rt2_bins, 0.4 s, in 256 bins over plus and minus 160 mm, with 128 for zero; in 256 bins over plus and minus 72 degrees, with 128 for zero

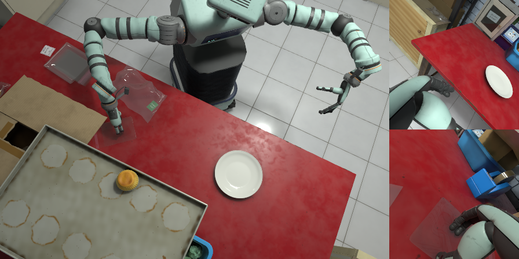R 404 -544 13, -6 1 -100, 99 -14 -6, 40, tips 13 13 104, 18 65 105, 3 66 105. L 604 252 171, -23 -90 -37, -83 -2 56, 81, tips 13 10 103, 18 -89 104, 3 -90 105. Camera 881 -386 1141, -30 12 -95, 30 95 2

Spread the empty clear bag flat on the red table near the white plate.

0 166 172 128 128 129 130 127 128 128 128 128 128 128 128 129 129 128 128 128 128 128 128 0 128 128 128 128 128 128 128 128 128
